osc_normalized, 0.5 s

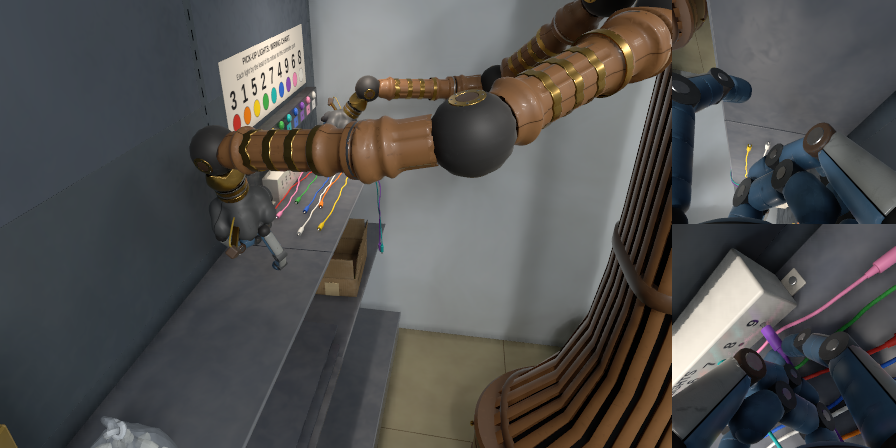R 880 -383 1025, 61 1 -80, -80 -2 -61, 0, tips 0 27 137, 10 1 178, 0 -23 93, -11 1 178. L 796 376 1104, 0 -40 -92, 53 78 -33, 0, tips 0 -28 136, 54 0 179, 0 22 88, -55 0 179. Base. Camera 399 1190 1641, 24 -84 -48, -97 -24 -5

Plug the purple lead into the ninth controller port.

[0.062, 0.003, 0.006, 0.000, 0.000, 0.000, 1.00, 0.000, 0.000, 0.000, 0.000, 0.000, 0.000, 0.000, 0.000, 0.000, 0.000, 0.000, 0.000, 0.000, 0.000, 0.000, 0.000, 0.000, 0.000, 1.00, 0.000, 0.000, 0.000, 0.000, 0.000, 0.000, 0.000, 0.002, -0.006, 0.000, 0.000, 0.000, 0.000, 0.000, 0.000]
